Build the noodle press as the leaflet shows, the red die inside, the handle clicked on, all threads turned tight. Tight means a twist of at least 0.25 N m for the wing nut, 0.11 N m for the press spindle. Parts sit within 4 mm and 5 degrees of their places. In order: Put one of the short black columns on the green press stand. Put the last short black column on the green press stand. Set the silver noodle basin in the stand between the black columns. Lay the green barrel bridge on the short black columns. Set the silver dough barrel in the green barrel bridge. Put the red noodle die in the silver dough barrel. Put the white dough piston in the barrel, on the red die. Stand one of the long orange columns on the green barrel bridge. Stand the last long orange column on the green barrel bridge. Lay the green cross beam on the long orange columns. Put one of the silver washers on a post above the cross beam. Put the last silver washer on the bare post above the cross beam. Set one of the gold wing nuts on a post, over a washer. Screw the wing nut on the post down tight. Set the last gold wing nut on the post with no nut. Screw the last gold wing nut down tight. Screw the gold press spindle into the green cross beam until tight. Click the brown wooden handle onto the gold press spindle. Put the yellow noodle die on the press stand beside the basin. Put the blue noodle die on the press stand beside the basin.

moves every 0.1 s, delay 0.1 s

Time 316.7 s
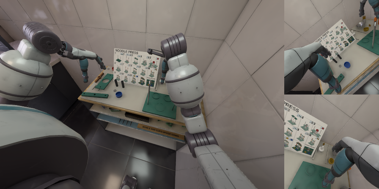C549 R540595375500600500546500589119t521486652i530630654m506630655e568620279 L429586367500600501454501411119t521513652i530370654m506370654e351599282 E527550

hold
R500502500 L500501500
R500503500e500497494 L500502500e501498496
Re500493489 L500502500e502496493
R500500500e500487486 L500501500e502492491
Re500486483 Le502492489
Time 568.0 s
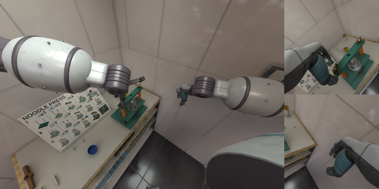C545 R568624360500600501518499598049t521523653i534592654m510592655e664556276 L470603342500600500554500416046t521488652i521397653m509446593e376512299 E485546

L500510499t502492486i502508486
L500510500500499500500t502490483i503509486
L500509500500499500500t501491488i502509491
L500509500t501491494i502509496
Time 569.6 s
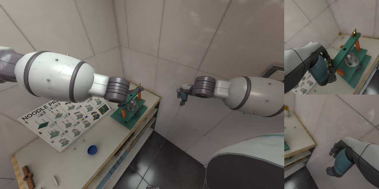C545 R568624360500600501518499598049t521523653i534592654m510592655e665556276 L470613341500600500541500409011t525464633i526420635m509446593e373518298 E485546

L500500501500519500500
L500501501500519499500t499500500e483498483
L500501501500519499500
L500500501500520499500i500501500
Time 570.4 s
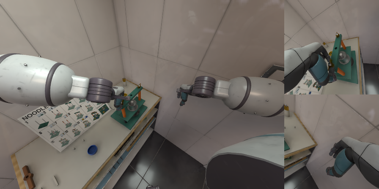C545 R568624360500600501518499598049t521523653i534592654m510592655e665556276 L470613341500600500487500401012t524465633i526418636m509446593e361515286 E485546

L501501501500519499500t499499500e490496486
L501500500500520499500
L501500500500520499500
L501501500499520500500t499499499
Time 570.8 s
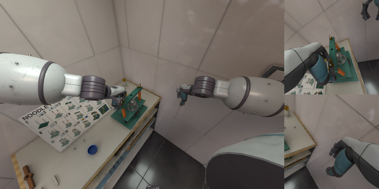C545 R568624360500600501518499598049t521523653i534592654m510592655e665557277 L470614342500600500461500408012t524464634i526418635m509446593e358514281 E485546

L501500500499519500500t500496498i501505498m500500497e500485495
L501500500499519500500t500494497i501507497m500501496
L501500500500520500500e501490497
L501500500500520500500m500500496e499496497
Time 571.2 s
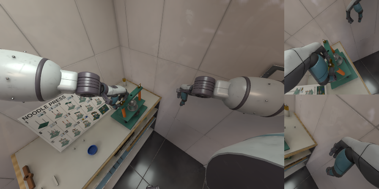C545 R568624360500600501518499598049t521523653i534592654m510592655e665556276 L470614342500600500438500421010t525463633i526419635m509446590e358508279 E485546

L501500499500519500500i501506498m500500496e498501498
L501499499500518500500m500500496e498503499
L501500499499514500500t499496499m500500496e498505500
L501500499499510500500t498496499i501505498m500500496
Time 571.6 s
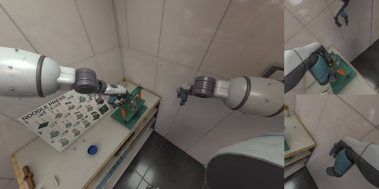C545 R569624360500600501518499598049t521523653i534592654m510592655e665556276 L470613342500600500421500439010t527463632i526419635m509447585e357510278 E485546

L501500499500506500500t498497499m500500496
Lt497497499i501504499m500499497
Lt497498499
Lm500498500
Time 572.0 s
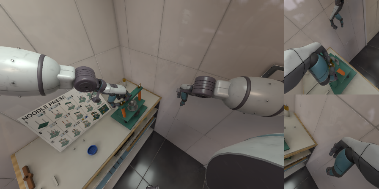C545 R568624360500600501518499598049t521523653i534592654m510592655e665556276 L470613342500600500417500444011t528463633i526419636m509446580e357510278 E485546

L501501498499502500500i501503499m500499501
L501500498499504500500t497499500m500500503
L501500498500507500500m500501503
L501501498500510500500m500501503
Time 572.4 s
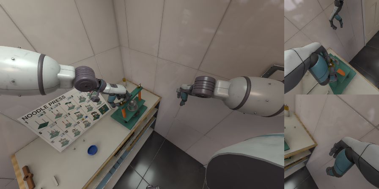C545 R568624360500600501518499598049t521523653i534592654m510592655e665556276 L470613342501600500415501447012t528464633i526418636m509445583e357510278 E485546

L501501498500513500500
L502501498499514501500t496498499
L502501498499514501500
L501501498499512500500
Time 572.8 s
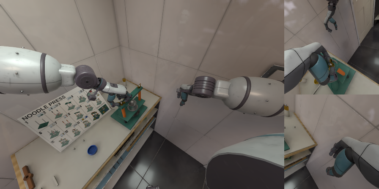C545 R568624360500600501518499598049t521523653i534592654m510592655e665556276 L470613343500600500408500461012t528464633i526418636m509446584e357513279 E485546

L501501497500509500500t496497499i501504498m500499499
hold
Lt496497499i501505498m500499498
Lm500500497
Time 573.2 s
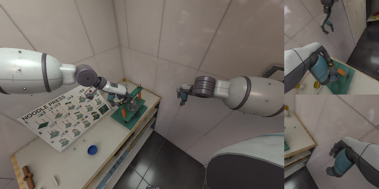C545 R568624360500600501518499598049t521523653i534592654m510592655e665556276 L470613343501600501406501467012t529464633i526418636m509445583e356516279 E485546

Lt496496499i501506498m500500497
Lm500500497
L501501497499499501500
L501501497499495501500i501505498
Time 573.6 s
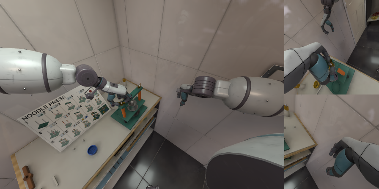C545 R569624360500600501518499598049t521523653i534592654m510592655e665556276 L470613342501600500406501466012t529463633i526418636m509445579e356516279 E485546

L501499497500493501500e504486500
L501495498500493500500t496497499
L501485498500495500500t497498499m500500501
L501473499i501504498m500500502e499484492
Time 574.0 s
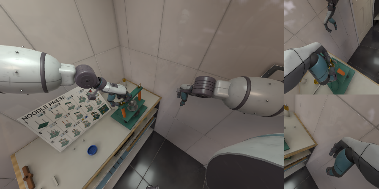C545 R568624360500600500518500598049t521523653i534592654m510592655e665556276 L470611342500600500410500456011t527463633i526419636m509445579e357511278 E485546

L501467504500499500500t498499499i501503499m500500503e501483493
L501470511500498500500m500501504
L501476527500495500500t499502501i499497501m500500507
L501480543500492500500m500500508
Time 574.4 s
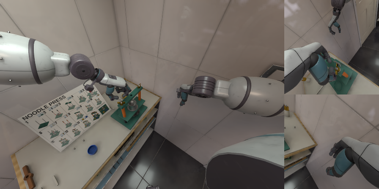C545 R568624360500600501518499598049t521523653i534592654m510592655e665556277 L471599348500600500412501453008t525462633i526421635m509446584e358505278 E485546

L502482552499491500500m500500508e519491520
L502482555500490500500t500501500e522488521
L503481555501490501500m500500503e524489522
L502482553501489501500e523492522
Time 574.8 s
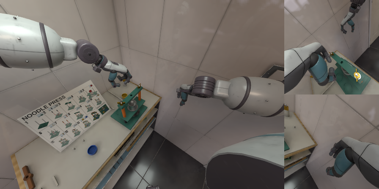C545 R568624360500600501518499598049t521523653i534592654m510592655e664556276 L472592369500600499419500442011t524464633i526419635m509446592e366502285 E485546

L502482552501489500500e524493521
L501483549501490500500e522494519
L501486539501493500500e519494515
L500492527501495501500
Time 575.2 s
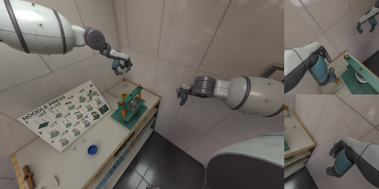C545 R568624360500600501518499598049t521523653i534592654m510592655e665556276 L473585388501600499427499432011t524464633i526419635m509445593e375500293 E485546

L500495514
hold
hold
hold
